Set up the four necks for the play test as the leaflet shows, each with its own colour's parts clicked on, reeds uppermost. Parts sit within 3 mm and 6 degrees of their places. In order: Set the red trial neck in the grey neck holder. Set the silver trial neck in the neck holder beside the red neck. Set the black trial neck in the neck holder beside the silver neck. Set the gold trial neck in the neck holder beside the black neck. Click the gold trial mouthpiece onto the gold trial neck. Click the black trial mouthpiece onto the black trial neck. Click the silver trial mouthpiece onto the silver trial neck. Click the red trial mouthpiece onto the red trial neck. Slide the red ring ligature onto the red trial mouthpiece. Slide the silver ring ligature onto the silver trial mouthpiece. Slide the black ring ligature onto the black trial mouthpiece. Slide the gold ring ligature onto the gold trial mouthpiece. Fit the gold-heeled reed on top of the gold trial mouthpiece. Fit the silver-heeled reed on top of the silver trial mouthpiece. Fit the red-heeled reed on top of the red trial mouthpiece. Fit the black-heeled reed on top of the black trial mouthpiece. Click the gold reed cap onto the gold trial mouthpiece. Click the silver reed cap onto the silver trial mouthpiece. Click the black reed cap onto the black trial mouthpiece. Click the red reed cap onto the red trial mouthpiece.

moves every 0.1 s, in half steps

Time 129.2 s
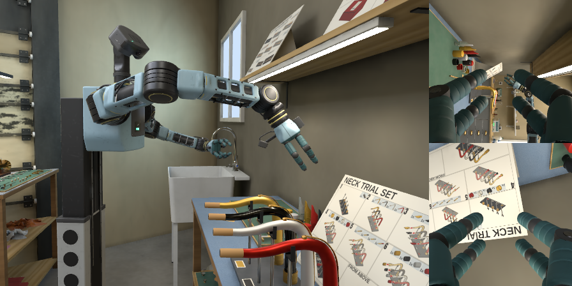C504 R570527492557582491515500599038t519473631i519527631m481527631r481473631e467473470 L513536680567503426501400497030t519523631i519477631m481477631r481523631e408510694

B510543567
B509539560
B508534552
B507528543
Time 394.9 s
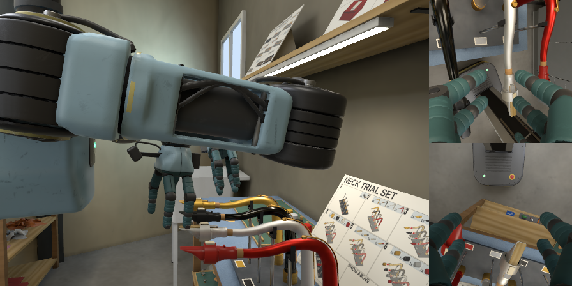C504 R478544406490599493456501590089t519448631i519553631m481554631r481446631e524499346 L508536438517587454504453412031t518523631i519476631m481477631r481523631e431503496

R625480439500412500500t500512493i500488495m500489498r500511497 L395482603
R634482436502416501500t500513488i500488490m500489493r500511493 L395482603
R637482435504422501500t500516483i500484484m500487486r500513486 L395482603
R637484433504426501500t500513486i500486484m500484483r500515483e508482397 L395482605
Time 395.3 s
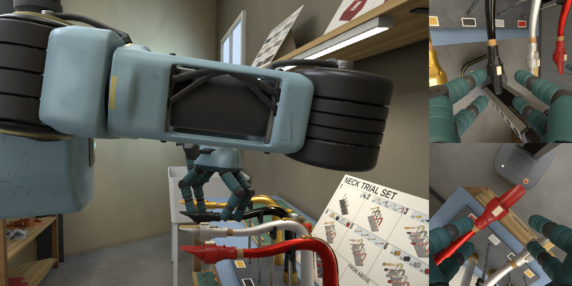C504 R503540394493599491415499552051t518468617i519535621m481538623r481462623e528497329 L488532458518587454504453412031t518523631i519476631m481477631r481523631e407496500

R635486432504430501500t500510489i500488487m500487485r500513485e502482404 L395482605
R636488430504434499500t500508494i500492491m500490489r500510489e496482408 L395482605
R637488428506438500500t500508497i500492495m500492493r500509493 L395482605
R637490428506440500500t500504499i500492497m500492496r500509496 L395482605e414456460
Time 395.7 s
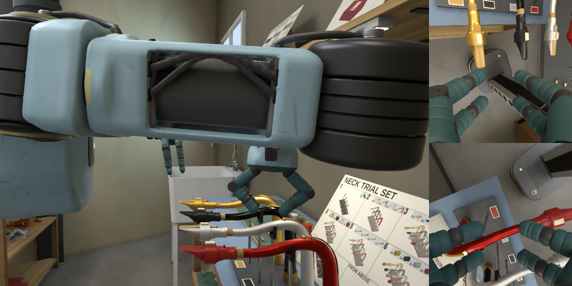C504 R526538383495600493401496516030t519478609i519524610m481525610r481475610e528494313 L470530477517587454504453412031t518523631i519476631m481477631r481523631e386485495

R637490426507442498500t500504500i500497499m500497499r500503499 L395482605e431464461
R637494428507444498500t500502500i500496500m500495500r500504500 L395482605
R637496428508446496500t500503498i500496498m500496498r500504498 L395482605
R636500430508448496500t500501500i500498500m500497500r500502500 L405484593
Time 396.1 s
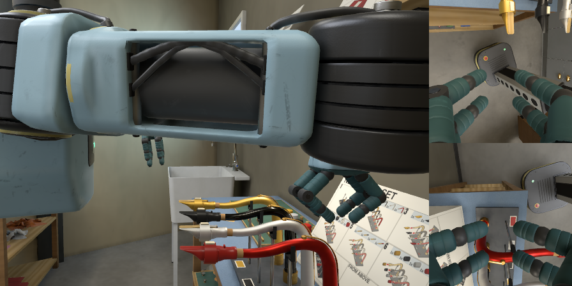C504 R547537373496600495401496486023t519481609i519520609m481520609r481480609e526493303 L455527493517587454504453412031t518523631i519476631m481477631r481523631e374479488

R635502432508450494500r500501500 L420486579
R623504437508456494500 L449490549
R606504446506464496500 L473496525
R568502465504476495500
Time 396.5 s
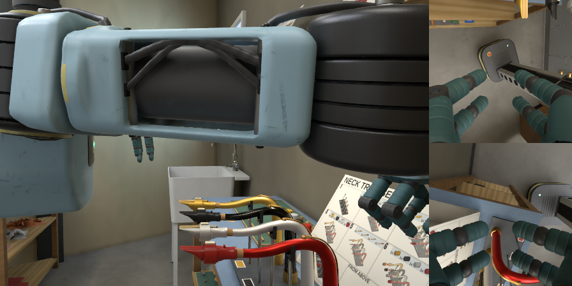C504 R570538362498600500409498458022t519481609i519519609m481519609r481481609e525493301 L444525503517587454504453412031t518523631i519476631m481477631r481523631e371477485

R533500481
L497498497
L497498497
hold
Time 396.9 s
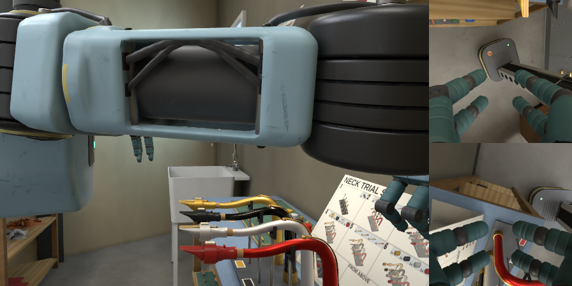C504 R573538360500600500411500455022t519481609i519519609m481519609r481481609e525492301 L444525503517587454504453412031t518523631i519476631m481477631r481523631e371477485

hold
hold
R500500500
hold
hold
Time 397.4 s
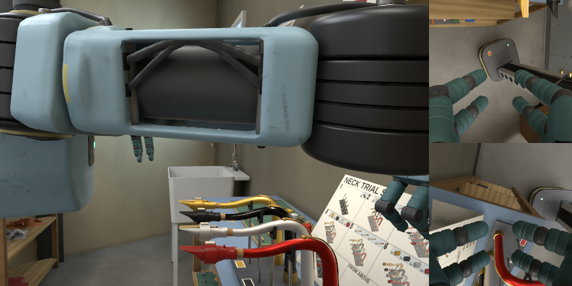C504 R573538361500600500411500455022t519481609i519519609m481519609r481481609e525492301 L444525503517587454504453412031t518523631i519476631m481477631r481523631e372477485

hold
hold
B502503504
B507510510
B512518518
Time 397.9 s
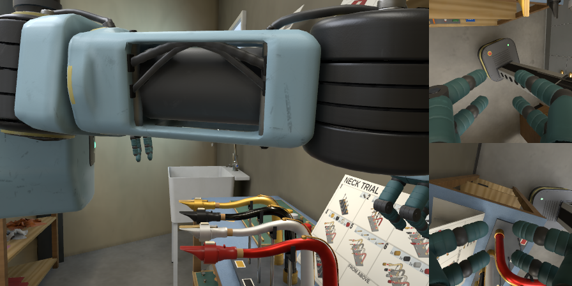C504 R573538363500600501411500454022t519481609i519519609m481519609r481481609e526492304 L443525504517588455505453412031t518523631i519476631m481477631r481523631e370477487

B517525525
B521531532
B524538538
B527543544
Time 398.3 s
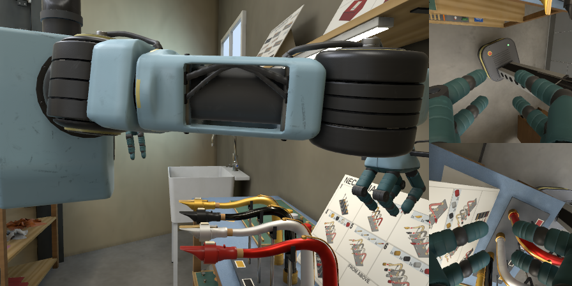C504 R576538393500600500416500446022t519481609i519519609m481519609r481481609e534492329 L433525522521587456513453413031t518523631i519476631m481477631r481523631e363477497

B531548549
B534553553
B535557557
B536559559
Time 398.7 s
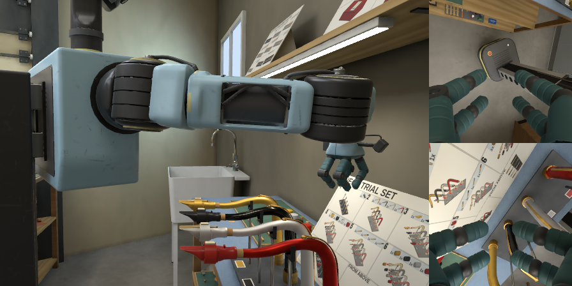C504 R574538442500600500425500434022t519481609i519519609m481519609r481481609e542492373 L413525547527587460526453416031t518523631i519476631m481477631r481523631e347477512

B538560561
R494496498 B538561562
B538562562
B537561561
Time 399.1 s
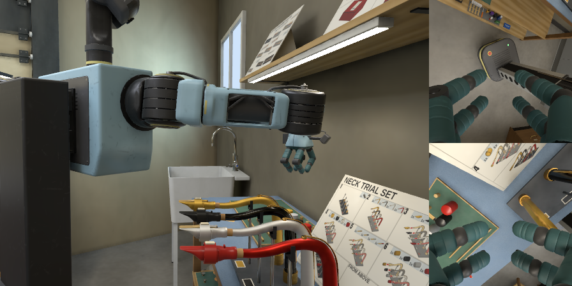C504 R561538500500600500438500421022t519481609i519519609m481519609r481481609e543492425 L384525574534587465541453422031t518523631i519476631m481477631r481523631e326477526

B536558559
B534555556
B533551552
B530547547
